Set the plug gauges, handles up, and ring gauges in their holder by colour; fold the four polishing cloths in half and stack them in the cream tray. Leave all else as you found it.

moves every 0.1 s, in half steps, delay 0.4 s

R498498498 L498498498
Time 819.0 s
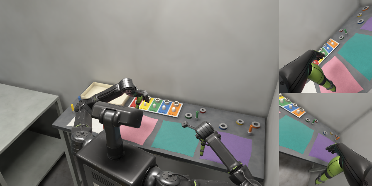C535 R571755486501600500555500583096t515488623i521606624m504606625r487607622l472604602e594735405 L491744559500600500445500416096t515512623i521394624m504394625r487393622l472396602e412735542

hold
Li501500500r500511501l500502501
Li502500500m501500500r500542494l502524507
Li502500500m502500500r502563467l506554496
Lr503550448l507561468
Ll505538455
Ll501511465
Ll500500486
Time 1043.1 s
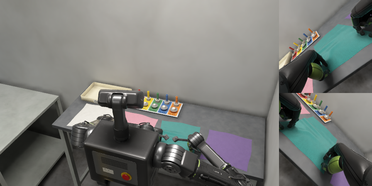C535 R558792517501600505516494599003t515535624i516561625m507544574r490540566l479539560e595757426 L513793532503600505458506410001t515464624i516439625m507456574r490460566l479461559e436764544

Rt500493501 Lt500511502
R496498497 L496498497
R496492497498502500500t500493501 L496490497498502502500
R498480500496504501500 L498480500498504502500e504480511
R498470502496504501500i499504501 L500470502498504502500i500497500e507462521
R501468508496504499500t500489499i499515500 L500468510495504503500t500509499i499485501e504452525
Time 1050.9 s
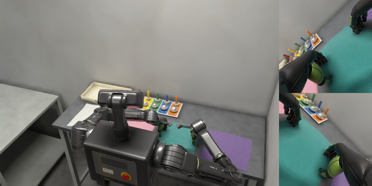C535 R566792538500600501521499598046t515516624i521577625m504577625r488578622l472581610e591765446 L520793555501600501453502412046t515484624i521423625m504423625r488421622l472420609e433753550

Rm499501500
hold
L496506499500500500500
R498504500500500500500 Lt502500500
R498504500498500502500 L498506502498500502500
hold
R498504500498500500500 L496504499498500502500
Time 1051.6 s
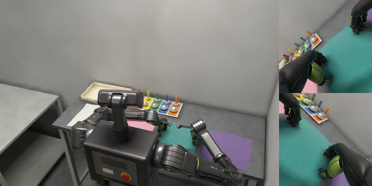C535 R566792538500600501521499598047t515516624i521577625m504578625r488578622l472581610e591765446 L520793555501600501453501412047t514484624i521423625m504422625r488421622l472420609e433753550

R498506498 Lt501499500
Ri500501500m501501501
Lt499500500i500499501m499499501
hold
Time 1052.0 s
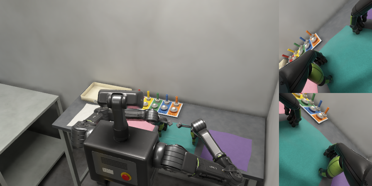C535 R566792538500600500521500598047t515516624i521577625m504578625r488578622l472581610e591765447 L520793556500600500453500412046t515485624i521423625m504423625r488421622l472420609e433753550

L496506499i501499500
Lm500498501
Rt499501500 Li501498500
Rm500501501
L496508499500500500500
hold
R496508499
hold
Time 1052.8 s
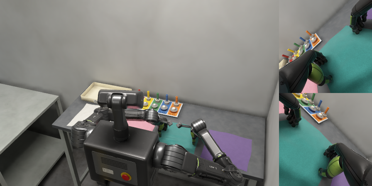C535 R566792538500600500521500598047t515516625i521578625m504578625r488578622l472581610e591765447 L520793556500600500453500412047t515484624i521423625m504423625r488421622l472420609e433753550

Rt499501499
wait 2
Li499499500
Rt500500501
R496508497500498500500m500502502
Lm500497501
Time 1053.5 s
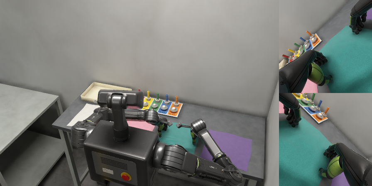C535 R566792538500600500521499598046t514516624i521577625m504577625r488578622l472581610e590765447 L520793555501600500453501412047t515484624i521422626m504423625r488421622l472420609e433753550

hold
Rt500499500 Li501500500
R496508497m500503501
hold
Rt500498500 Li500501500
Rm500503500
Rt501498500
Rt500504500i500495500m500495500r500495500l500496500 Lt500495500i500505500m500504501r500505500l500504500
Rm500495500 Lm500504500
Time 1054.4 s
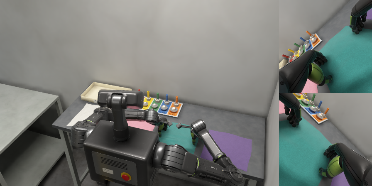C535 R566792538501600501520499598046t515517624i521578625m504578625r488578622l472581610e591765446 L520793556501600500453501412047t515484624i521422625m504423625r488421622l472420609e433753550

Ri500495500r500495500 Li500505500m500505500r500506500l500504500
Rt500505500i500495500m501500500r500495500l500496500 Lt500495500i500505500m500505500r500506500l500504500
Ri500495500r500495500 Li500505500m500501500r500506500l500505500
Ri500495500r500495500l500496500 Li500506500r500506500l500505500
Rt501500500i500495500m500499500r500495500l500496500 Lt500494500i500506500r500506500l500505500
Ri500495500m500499500r500495500l500495500 Li500506500m500501500r500506500l500505500
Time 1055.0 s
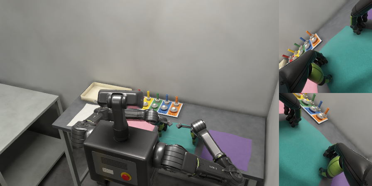C535 R566792538501600501520499598042t515517624i521572625m504577626r488572622l472576610e591765446 L520793556501600500453501412042t515483625i521428626m504424625r488428622l472425609e433753550

Ri500495500r500495500l500495500 Lt500493500i500505500r500506500l500505500
Ri500495500r500495500l500495500 Lt500493499i500502499r500506500l500506500
Rt500501500i500494500r500495500l500494500 Lt500492499r500506499l500506500
R496508497i500493500r500495500l501494500 Lr500506499l501506500
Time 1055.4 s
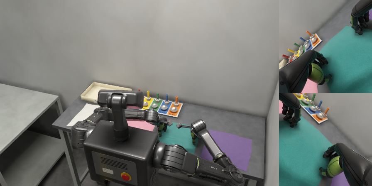C535 R566792538500600501520499598039t515518624i521566625m504578625r488566622l472571610e591765446 L520793556501600500453501412038t515481625i521431626m504424625r488435622l472431609e433753550

Rt500508499i500495498m500498499r500503500l501500500 Lt501492499i500507499m500502500r500493500l501496500
Rt501517497i500491496m500495499r500503500l500501500 Lt501484496i499510498m500505499
Rt502523495i499487495m500492499 Lt502477494i499512497m500507499
Rt502521495m500494499 Lt502480494i500509497m500508499r500499500l500499500
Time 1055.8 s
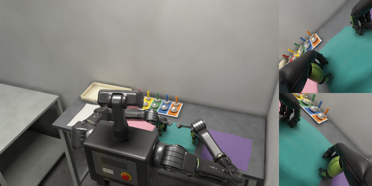C535 R566792538500600501520499598038t515517625i521563626m504577625r488560622l472564610e591765446 L520793556501600500453501412035t515477625i521432626m504424625r488443622l472438609e433753550

Rt502516496i500493498m500494499r500498500l500498500 Li500506498m500508499r500502500l500501500
Ri500495499m500494499r500497500l500497500 Lt498513505i501493503m500499501
Rt499491504i501505503m500503502r500496500l500495500 Lt498510505i500497503r500506500l500505500
Rt499493504i500503503r500494500l500494500 Lt499507504i500499502l500505500
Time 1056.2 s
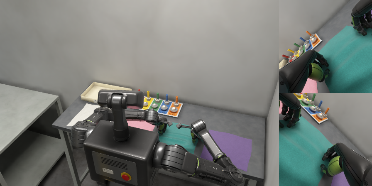C535 R566792538500600501520499598013t516534622i520552622m504572624r488562622l472564610e591765446 L520794556501600501453501412010t516459621i520444623m504425625r488435622l473433609e433753550

Rt499496503i500501502r500494500l501494500 Lt500499501i500503501r500506500l500506500
Rt499500502i500498501r500494500l501494500 Lt500497500i500505500r500506500l500506500
R498498500500500500500t499501501i500496500r500494500l500494499 L498500500500500500500t500496500r500506500l500506500
Rt499503500i500496499r500494500l500494499 L498500500t500496500i500501499r500506500l500506500
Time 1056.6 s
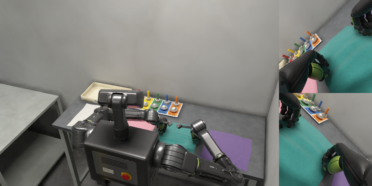C535 R566792538501600501520499598011t516536623i521553624m504571624r488558622l472559610e591765446 L520793556501600501453501412017t515465624i521441625m504425625r488441622l473438610e433753550

Rt499504500i500496499r500495499 Lt500497500r500506500l500506500
Lt500496500r500505499l500506500
Rt500505500 Lt500496500
Rt500506500 Lt500495500
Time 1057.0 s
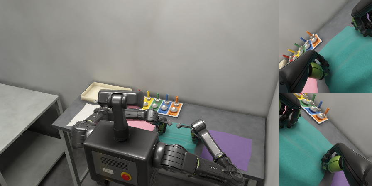C535 R566792538500600501520499598010t516537624i521550625m504573625r488551622l472552609e591765446 L520793556501600501453501412012t515461624i521444626m504424625r488447622l472444610e433753550

Rt500507499 Lt500495500
R500500500t500508499i500497499 L498498500
R500498502502500498500t500508497i500497499m500498499r500508500l500505501 L498494502502500498500t501493497i500504499m500503499r500487500l500488500
R500494502t501516494i499493497m500496499l500508500 L498490502t501483494i499510498m500507499r500489500
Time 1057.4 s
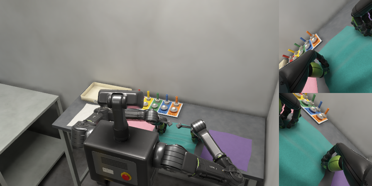C535 R566792538500600501520499598008t515538625i521549625m504573626r488547621l472549609e591765446 L520793556501600501453501412009t515458625i521443625m504424626r488453621l472451610e433753550

R498488500504500499500t502519492i499490496m500495499l500506500 L498486500502500498500t502481492i499512496m500507498l500493500
R496482497t501505498i499500500m500502500r499511502l499511502 L498484498504498499500t501495498i500501499m500499500r500490502l499490501
R496480497506500499500t501477503i501524503m500516502r499523503l497522503 L497480495507498497500t501526504i500480502m500484502r500479503l499478501
R498478498506500499500t501461502i502540501m500525501r500535501l499531499 L497480495507500497500t501546502i501464500m500475501r500467501l500473500
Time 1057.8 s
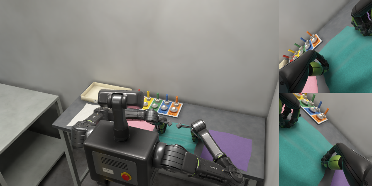C535 R566792538501600502520498598005t515541625i521551626m504572625r488551621l472552609e591765446 L520793556501600501453502412004t515454624i521443625m504426625r487446621l472445610e433753550

R498480498506500499500t500457500i500535499m500521500l500526497 L498480500505500497500t501542501i500469500m500479500l501477497
R498482500506500499500i499522497l502517496 L498482500505500497500t500530497i500479497l502486496
R498484500504500499500i498514496r500509498l502510496 L498484500t500514498r500492498l501490496
R498488500i499507498 L498488498502500498500i500496499
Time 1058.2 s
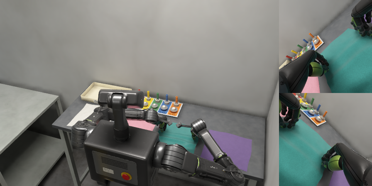C535 R566788538501600506520494598022t515534626i522563629m504580626r487570624l470572612e591764445 L520789556503600505453506412022t515463626i521433627m504420626r487427624l471425611e433752550

R498490500502500498500i500503499r500504499 L498490498502500498500r500497499
hold
hold
hold
